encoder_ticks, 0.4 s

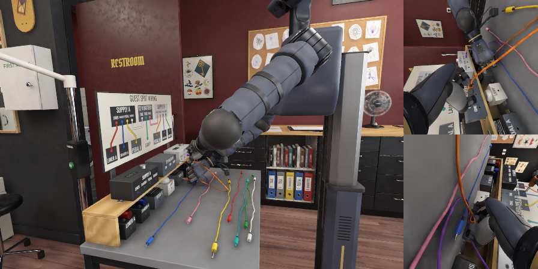R joints 18 34 -57 81 -7 -7 -19, 543 -140 17, 79 -11 -60, 14 99 0, 0, tips 16 36 105, 21 57 109, 7 45 62, -10 43 55, -22 42 50. L joints 48 37 -88 109 1 -30 2, 495 3 161, 73 -7 -68, 2 100 -9, 3, tips 17 -34 106, 18 -59 108, 6 -45 62, -10 -43 56, -22 -41 51. Torso joints 852. Base. Camera 194 898 435, 25 -96 -16, -97 -25 -3
2251,2435,1397,2968,1965,1968,1833,0,16,36,105,21,57,109,7,45,62,-10,43,55,-22,42,50,2591,2473,1042,3287,2057,1701,2069,3,17,-34,106,18,-59,108,6,-45,62,-10,-43,56,-22,-41,51,852,0,0,2048

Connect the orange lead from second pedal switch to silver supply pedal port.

2275,2430,1382,2946,1976,1972,1836,0,19,48,100,21,43,101,7,45,62,-10,44,55,-21,42,51,2591,2473,1042,3287,2056,1700,2069,0,17,-38,104,19,-53,105,6,-45,62,-10,-43,55,-21,-41,51,852,0,0,2048
